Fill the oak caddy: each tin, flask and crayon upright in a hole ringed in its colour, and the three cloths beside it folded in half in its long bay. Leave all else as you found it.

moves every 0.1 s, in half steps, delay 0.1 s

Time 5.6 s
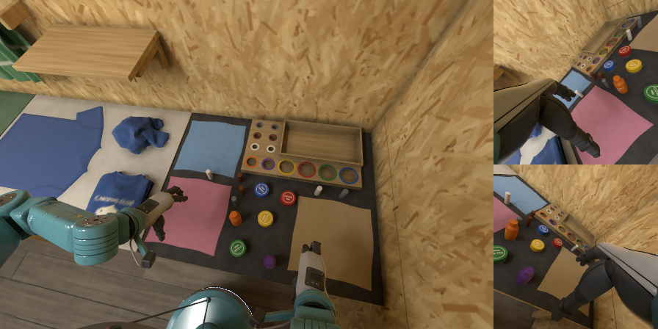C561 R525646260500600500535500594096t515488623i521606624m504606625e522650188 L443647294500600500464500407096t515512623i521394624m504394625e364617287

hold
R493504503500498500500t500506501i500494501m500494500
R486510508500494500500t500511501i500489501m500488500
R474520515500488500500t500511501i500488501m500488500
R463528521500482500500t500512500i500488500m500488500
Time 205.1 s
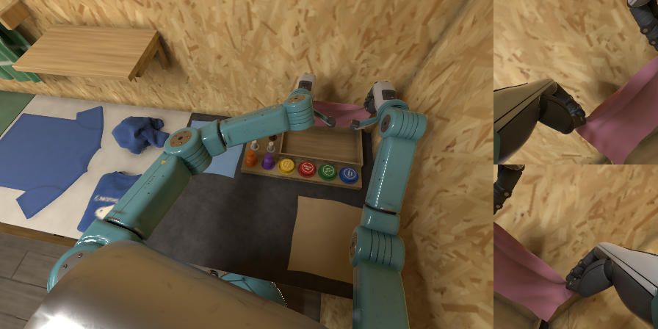C561 R587634377510588546519453586000t514536624i521546624m503544624e564635271 L540634387510588546480547414000t515464624i521454624m507456624e460615326

R497498486e508512491 L497498486
R495498478e518518483 L493498477
R494498472e526520478 L493496470500498500500
R492496464500498500500e530524471 L491496461
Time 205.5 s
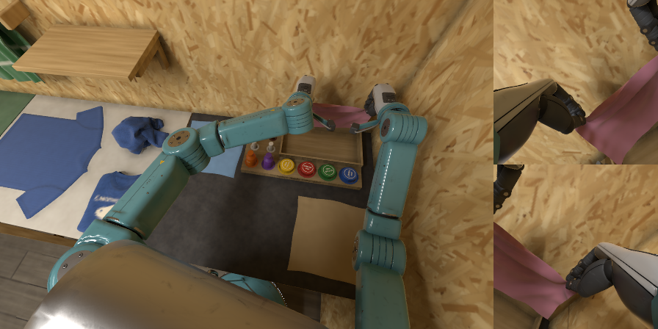C561 R586634373510588546519453586000t514536624i521546624m503544624e566637269 L539634383511588546481547414000t515464624i521454624m507456624e458616326

R489496458e532526468 L490496456502498501500
R488494455502498501500e534524465 L488494452
R489494453502498501500e535520463 L488494452500498500500
R490496456e534514465 L488496455500498500500
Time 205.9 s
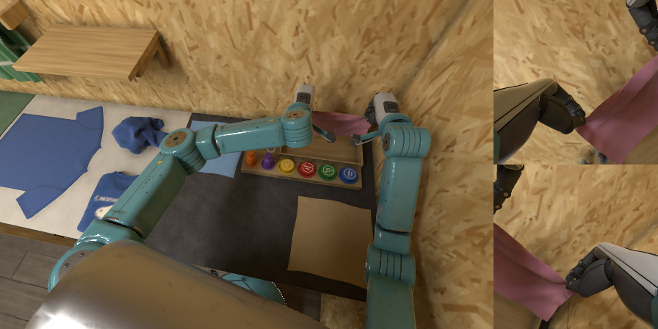C561 R584633364510588547518452586000t514536624i521546624m503544624e573643263 L537633374510588547482548414000t515464624i521454624m507456624e456617327

R490496460500498500500 L489498458500498500500
R491498466 L492496464500498500500
R493496470500498500500 L493496470
R494498475 L495496473
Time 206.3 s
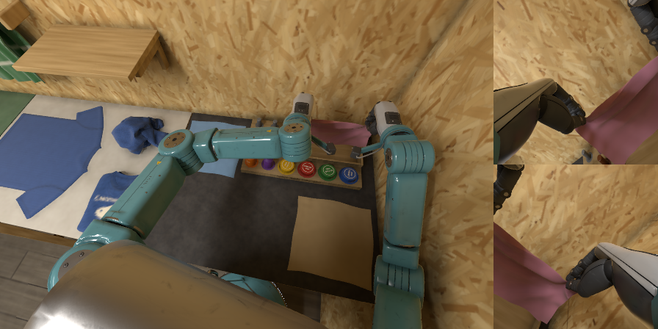C561 R582632356510588547517452586000t514536624i521545624m503544624e578646256 L535632365510588547483548414000t515464624i521454624m507456624e454619327

R497496482 L495498478502498501500
R500500486 L498500485
R502500489 L501500491
L503500495
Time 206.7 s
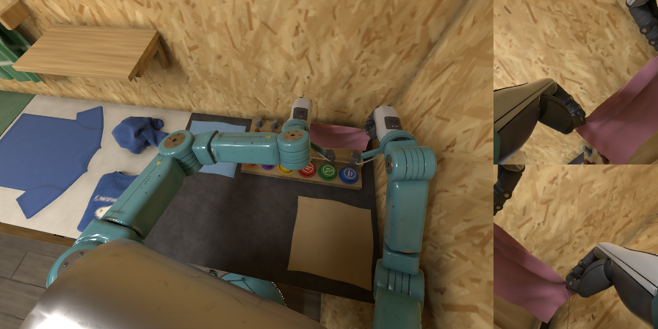C561 R580631352509587548516451586000t514536624i521545624m503544624e579648254 L533631361509587548484549414000t515464624i521454624m507456624e454619327

hold
R508502498500500500500
hold
R508502498
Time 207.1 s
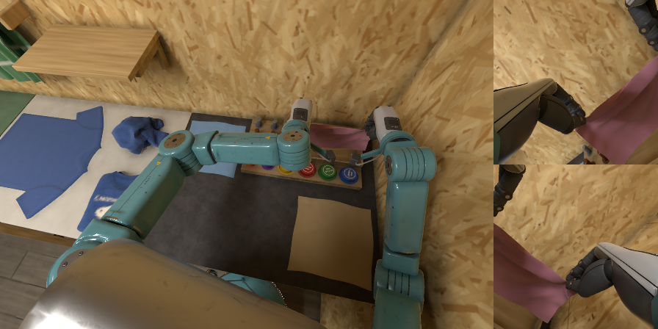C561 R580631352509587548516451586000t514536624i521545624m503544624e579648254 L533631361509587548484549414000t515464624i521454624m507456624e455619327

hold
hold
L507498497
L508498495
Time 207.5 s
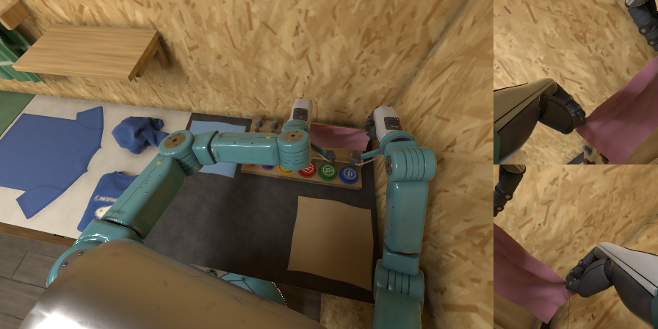C561 R580631352509587548516451586000t514536624i521545624m503544624e579648254 L533631361509587548484549414000t515464624i521454624m507456624e455619327

hold
hold
hold
hold
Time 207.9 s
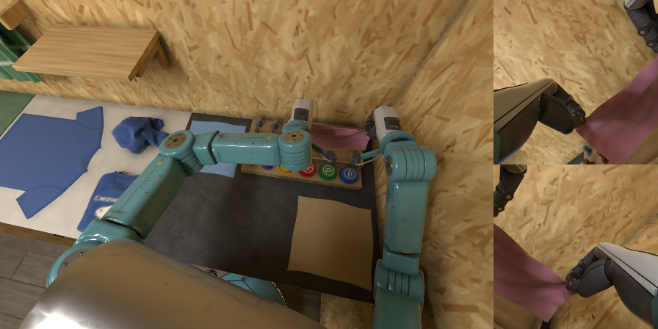C561 R580631352509587548516451586000t514536624i521545624m503544624e579648254 L534631361509587548484549414000t515464624i521454624m507456624e455619327

hold
hold
Re488506504
Re472514511
Re466514512
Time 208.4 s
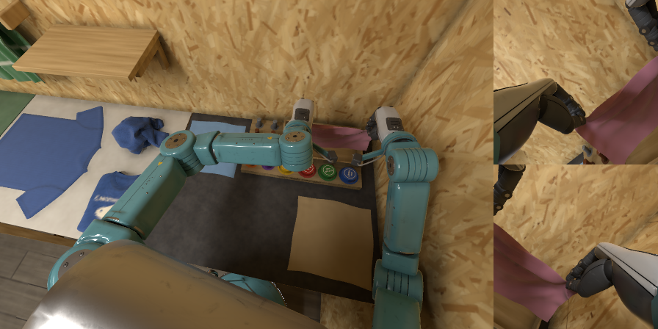C561 R581631352509587548516451586000t514536624i521545624m503544624e578648254 L535631361509587548483549414000t515464624i521454624m507456624e455619327

hold
hold
hold
hold
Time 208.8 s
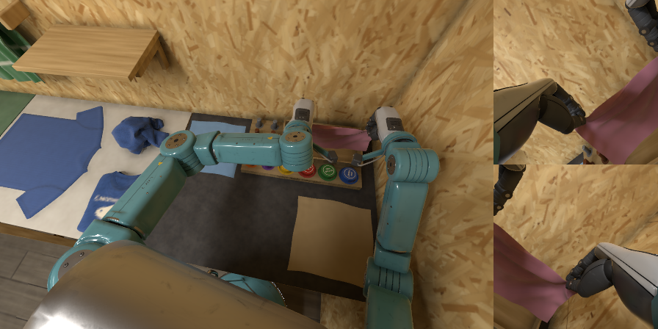C561 R581631352509587548516451586000t514536624i521545624m503544624e574650256 L535631361509587548483549414000t515464624i521454624m507456624e455619327

hold
hold
hold
hold
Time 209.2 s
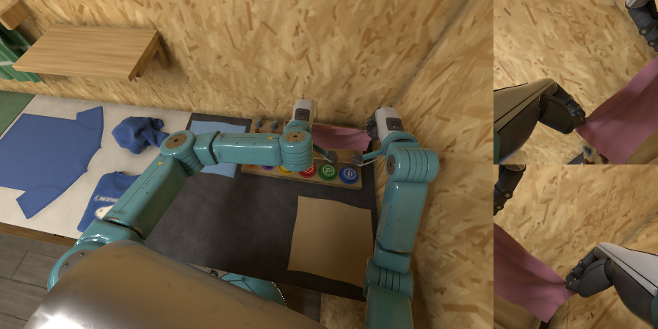C561 R581631352509587548516452586000t514536624i521545624m503544624e574650256 L534631361509587548483549414000t515464624i521454624m507456624e455619327

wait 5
R500502500 L500502500
R500512500e499512502 L500512500e507538493
R502530501e502530504 L502530501e520590484
R501546503499500502500e506546506 L502546501497500501500e528620475
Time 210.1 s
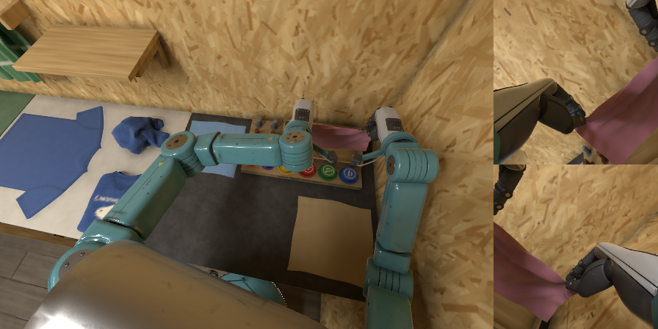C561 R581632352509587548516451586000t514536624i521545624m503544624e573651256 L534632361509587548484549414000t515464624i521454624m507456624e456622326

R501552503e508552505 L501552503e531624470
R500546500e510552504 L499548502e531616465
R499538497e510546506 L498538499e534604465
R499520497501500498500e510536511 L499522497503500499500e537584464
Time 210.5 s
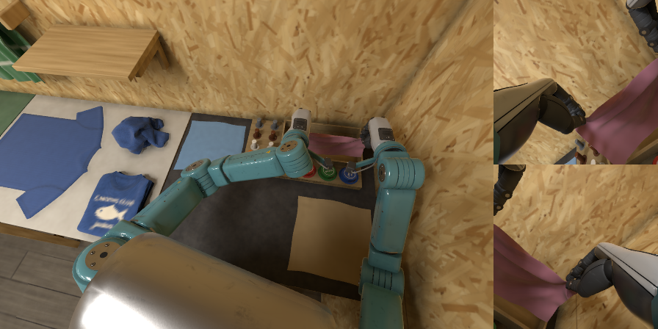C561 R581643352509588547517452586000t514536624i521545624m503544624e575662256 L535642361509588546483547413000t515464624i521454624m507456624e462647320

R498504499e507516507 L499506497e531552465
Le516520479
hold
hold
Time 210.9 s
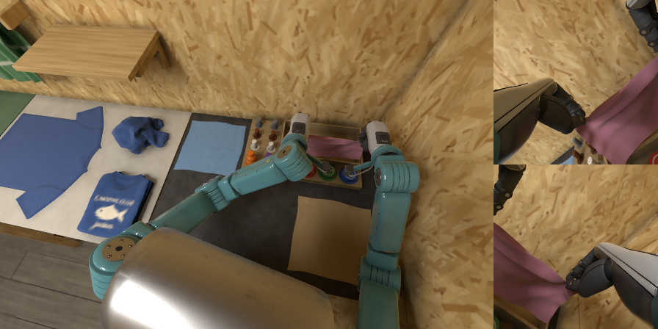C561 R581645352510587548516451586000t514536624i521545624m503544624e577666258 L534645361510588547483548414000t515464624i521454624m507456624e468659314

hold
hold
hold
hold
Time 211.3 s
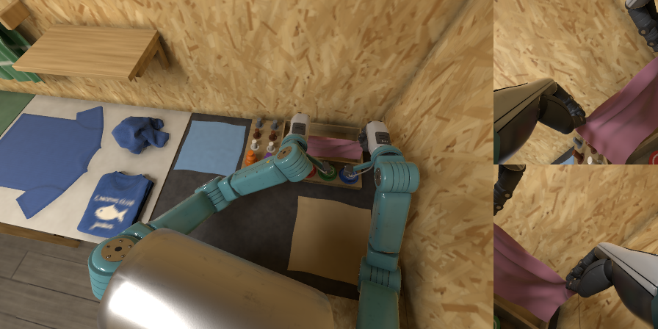C561 R581645352509587548516452586000t514536624i521545624m503544624e576666258 L534645361509588547483548414000t515464624i521454624m507456624e468659314

hold
hold
hold
hold
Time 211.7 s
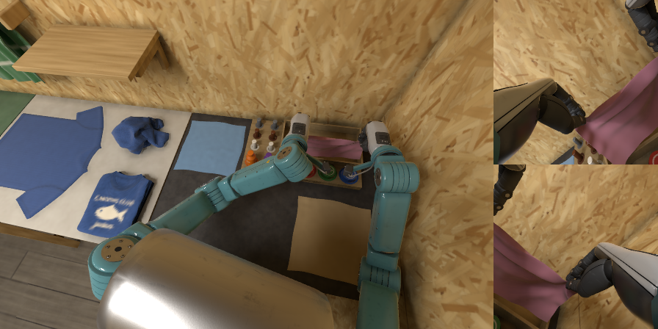C561 R581645352509587548516452586000t514536624i521545624m503544624e576666258 L534645361509588547483548414000t515464624i521454624m507456624e468659314

hold
R501506503 L501506503
R501514506e511500490 L500514507502500501500e489500507
R503524511502500501500e518500486 L500524512e482498514
R506528513e511504486 L502528515503500499500e482502510
R504534517 L503534518e485510502
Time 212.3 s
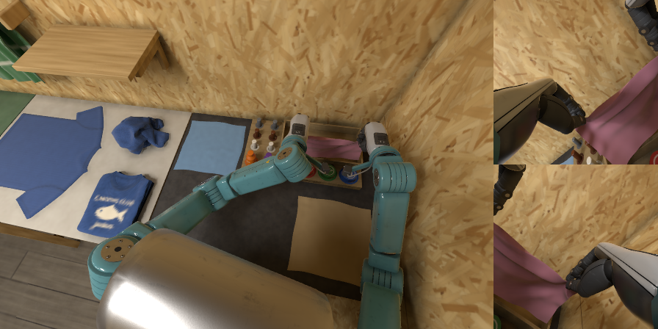C561 R581648354509587548517451586000t514536624i521545624m503544624e579666256 L534648362509587548483549414000t515464624i521454624m507456624e465660316

R505538518503500499500 L503536518503500499500e487512499
R504538519 L503536521
R503536521 L502536523
R504536524 L504536524501500498500
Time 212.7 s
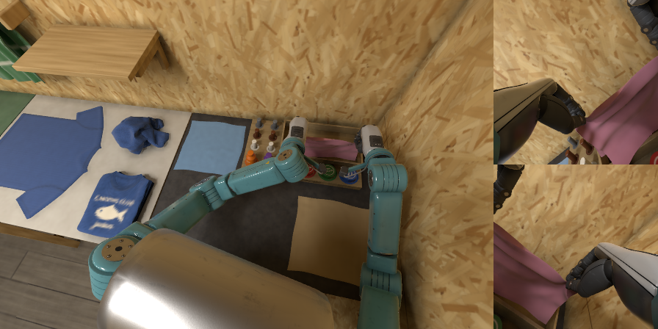C561 R582655357509587549516450585000t514536624i521545624m503544624e577668254 L535655366509586550484550415000t515464624i521454624m507456624e463661315

R506534525503500499500 L504534524503500499500
R505532527e503498499 L505534527
R505532527503500499500e512492500 L505534527
R506530528e507492504 L505532529503500499500
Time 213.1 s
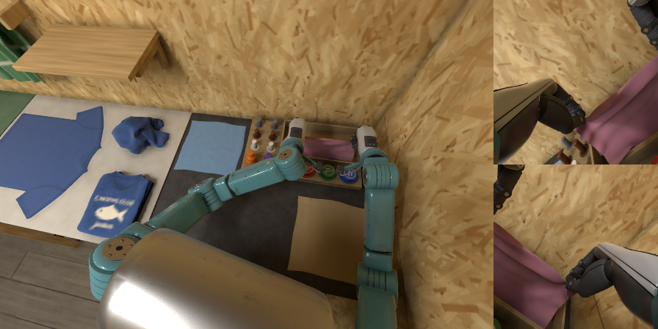C561 R583663363509586550516449585000t514536624i521545624m503544624e577668255 L536663372509586550484551416000t515464623i521454624m507456624e461663315

R506532528 L505530529
R505530529503500499500 L505530529
R505528529e498490511 L505530529
R505528529e507484511 L505528529503500499500
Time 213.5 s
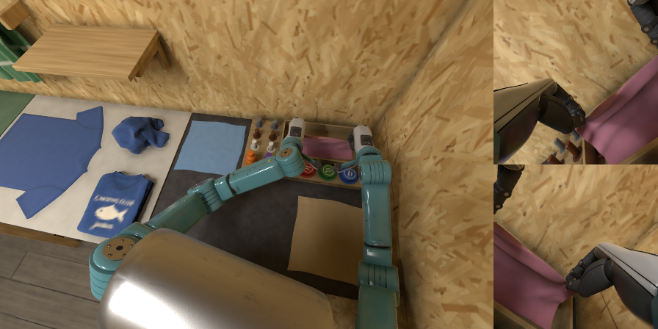C561 R584670369510585551516448584000t514536624i521545624m503544624e576667257 L537670379509585551484552416000t515464623i521454624m507456624e461663315

R507528530e503484514 L507526530
R508528533 L506528532
R506526532 L505526534
R506524532503500499500 L506522535
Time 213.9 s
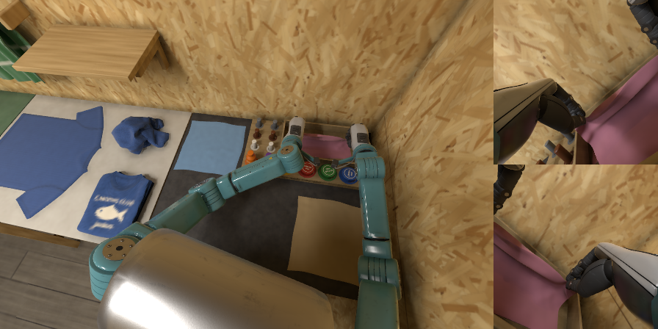C561 R586676376510585551516448584000t514536624i521545624m503544624e576663261 L538676386509585552484553417000t515464623i521454624m507456624e462662315

R506520535 L508520533
R508518533 L506518532
R505514529500500500500 L505516529
R504512524 L506510525e509480508
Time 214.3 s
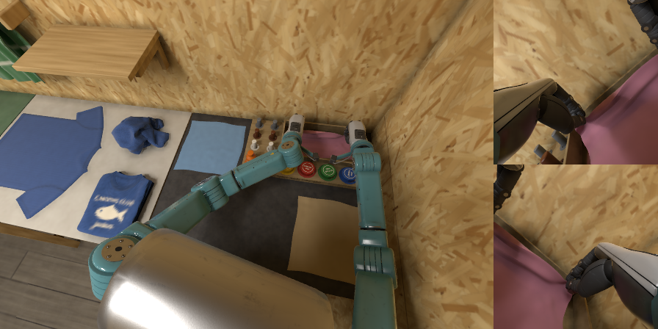C561 R587680383510585552516447583000t514536624i521545624m503544624e573658267 L540680393509585552484553417000t515464623i521454624m507456624e465659316

R503508521 L504508519e505480510
R503506514 L502504515e502484508
R502502508 L502504508e501490506
R502502504 Le500494504
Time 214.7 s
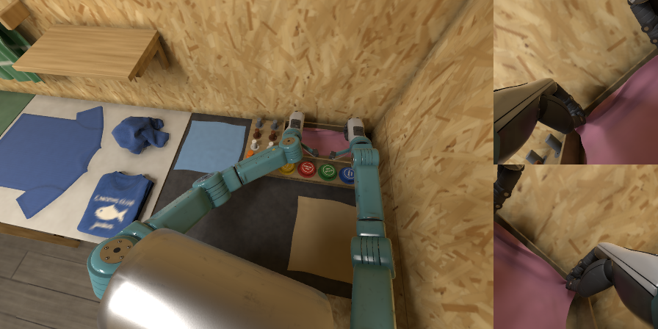C561 R588682387510585552516447583000t514536624i521545624m503544624e571654270 L540682397509585552484553417000t515464623i521455624m507456624e466656317

L499502502
L499500502
hold
hold
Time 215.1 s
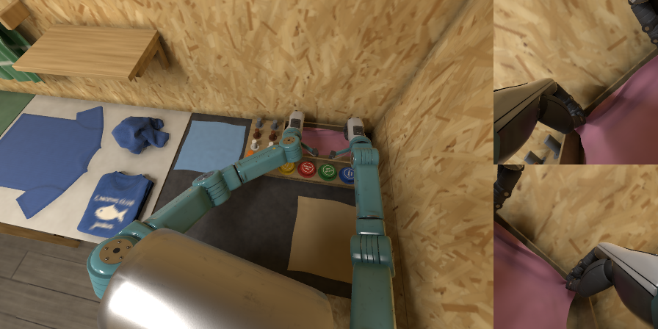C561 R588682388510585552516447583000t514536624i521545624m503544624e571654271 L540682397509585552484553417000t515464623i521455624m507456624e466655318

R500500500
hold
R497500501 L497500501
L496500502
L496502502
hold
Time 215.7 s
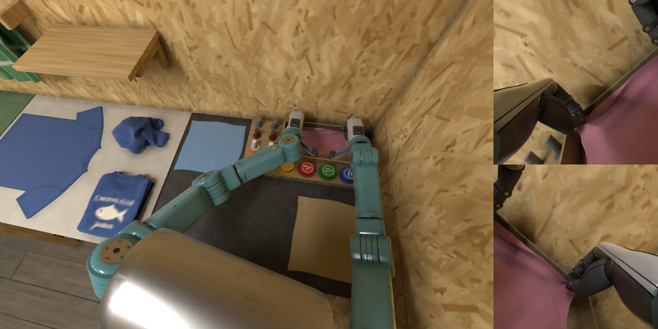C561 R588682388510585552516447583000t514536624i521545624m503544624e571654271 L540682397509585552484553417000t515464623i521455624m507456624e466655318

hold
R500498500 L500498500
R500494500 L500494500
R501490498 L500486500503500499500
R501484498503500499500 L499478497
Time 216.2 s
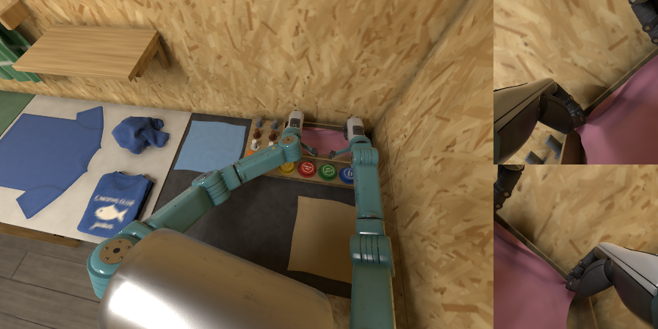C561 R588682388510585552516447583000t514536624i521545624m503544624e571654271 L540681397509585552484553417000t515464623i521455624m507456624e466655318

R500478496 L502470497504502498500
R500470496506500499500 L501462498504502498500
R499466497506500499500 L501456498506500499500
R499466497506500499500 L503452499506500499500
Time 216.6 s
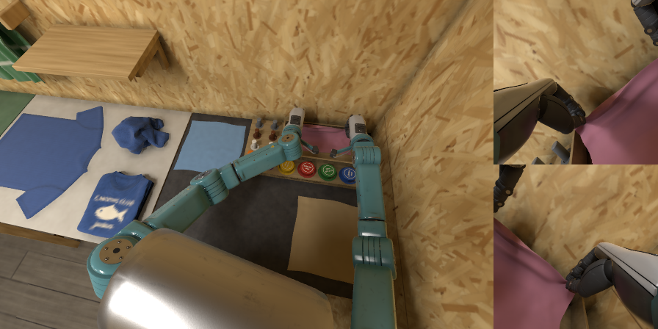C561 R588677387510583554516445582000t514536624i521545624m503544624e572655269 L540675397511583554484556418000t515464623i521455624m507456624e464655319

R499464497506500499500 L503452499506500499500
R500466500506500499500 L502452501506500499500
R501464503506500499500 L502452504506500499500
R501464503506500499500 L502456508506500499500
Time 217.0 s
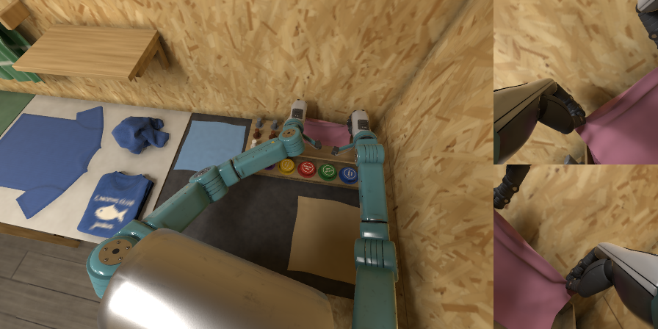C561 R588668387511581558515441579000t514536624i521545624m503544624e574655269 L541664397512580558485559421000t515464623i521454624m507456624e465652321

R501468503506500499500 L504460509507500500500
R501474506506500499500 L505466510506500499500
R501478506506500499500 L503470511506500499500
R500482504504500500500 L502478508
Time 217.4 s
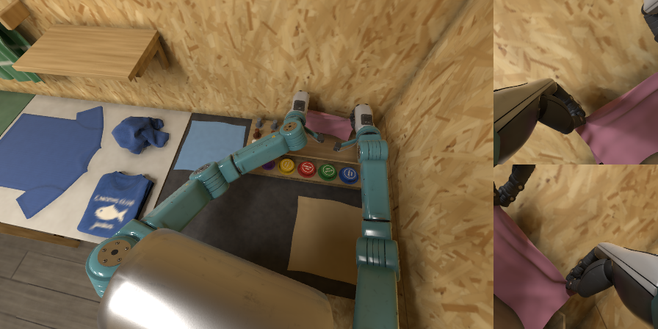C561 R588662388512579561515438577000t514536624i521545624m503544624e574654269 L541656399512578561485562423000t515464623i521454624m507456624e466649321

R500484504504500500500 L502482508503500499500e501484506
R500488504 L503486507
R501492503 L501492506
L502498501
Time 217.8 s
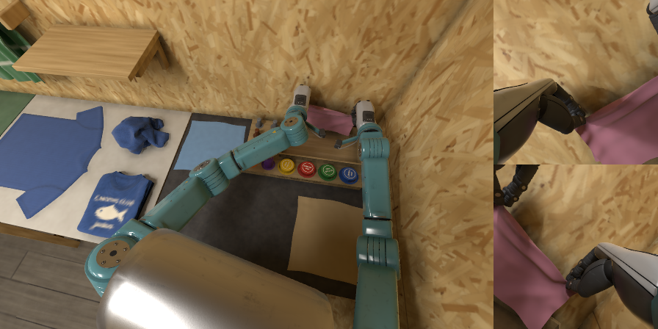C561 R588659389512577563515436576000t514536624i521545624m503544624e574652270 L542652401512577563486564425000t515464623i521454624m507456624e466646322

hold
hold
hold
hold
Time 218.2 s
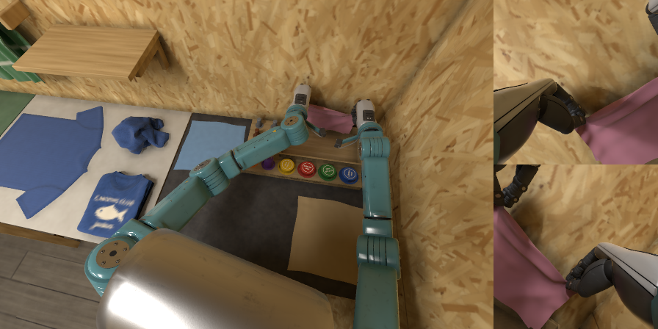C561 R588658389512577563515436576000t514536624i521545624m503544624e574652270 L542652401512577563486564425000t515464623i521454624m507456624e466646322

hold
hold
hold
R504504500 L504504500500502500500
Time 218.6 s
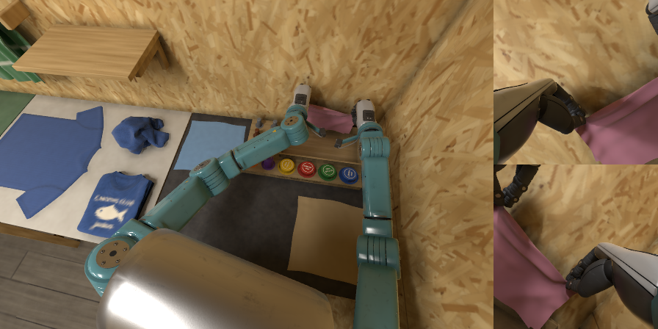C561 R588659389512577563515436576000t514536624i521545624m503544624e574652270 L542652401512577563486564425000t515464623i521454624m507456624e466646322

R508508498501502498500 L510510499500504500500
R514512497501506498500 L515516495500506500500
R516518493500508500500 L516520493500506500500
R512518489499508502500 L510524485499508502500
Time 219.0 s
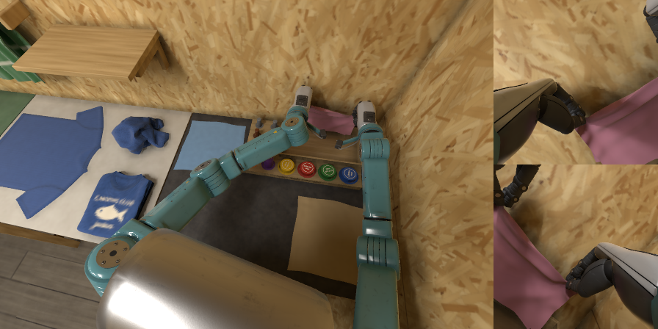C561 R590660388514577563516436575000t514536624i521545624m503544624e574653270 L544653401514577563484564425000t515464623i521455624m507456624e467646322

R506520480497508501500 L502524475496508502500
R499518476494508501500 L495522471494508501500
R495518473494508501500 L495522471493508500500
R494520475494506501500 L494524472492508502500
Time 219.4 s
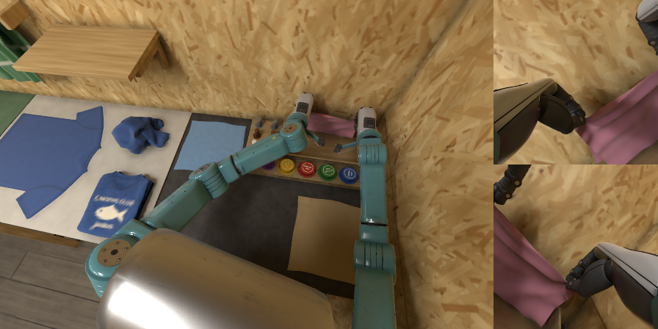C561 R591665384517579560521438576000t514536624i521545624m503544624e572659266 L545659395517579559478562425000t515464623i521455624m507456624e463652321

R494522475493506503500 L493526474492506502500
R496522476493508503500e505516484 L493526474493506503500
R493524477493508503500e513512482 L492528476493506503500
R492524479492506502500e517508485 L493528477493506503500
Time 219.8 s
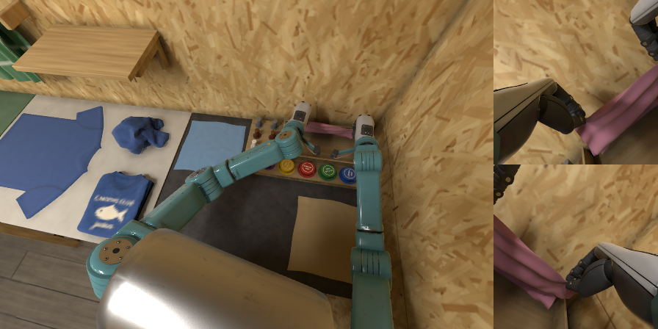C561 R590669378518581555526442577000t514536624i521546624m503544624e573663262 L543665389519582554473557423000t515464623i521455624m507456624e459657320

R494524480492506502500e514506485 L493530477493506503500
R494524480493506503500e509508486 L492530476492506502500
R494526480493504503500 L492530476491506504500
R493526481491504504500e505508489 L492530479492504505500
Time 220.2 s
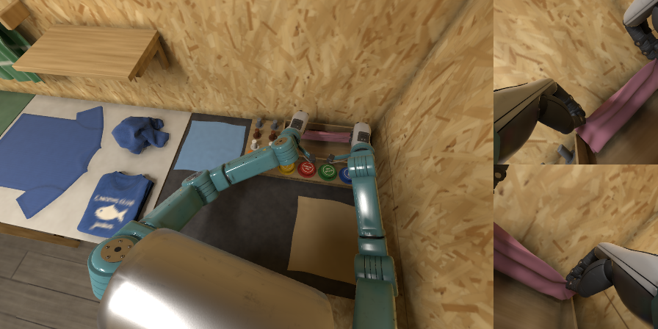C561 R589674374519584551530446579000t514536624i521546624m503544624e575665260 L542670384520585550470553421000t515464623i521455624m507456624e456660320

R493524481491504504500e511502490 L493530481492504505500e486508500
R493522481491504504500e510502492 L493528481492504502500
R493520484492504505500e503504492 L495522482492502502500
R494518487493502503500 L494520487493502503500
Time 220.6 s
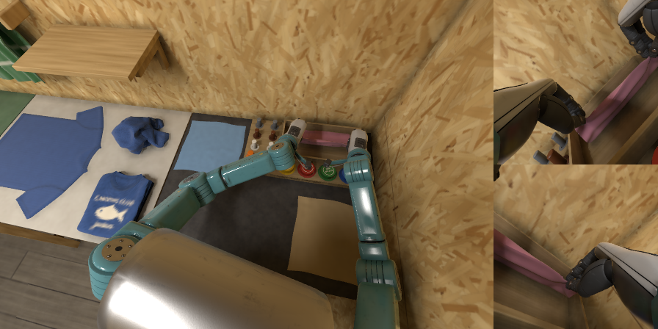C561 R587680369518588544534452581000t514536624i521546624m503544624e576666257 L540677379519588543465547419000t515464623i521455624m507456624e453662319

R496514491494502501500 L496516491496502502500
R497510493 L497512493497502501500
R498506496497502501500 L499508494
hold
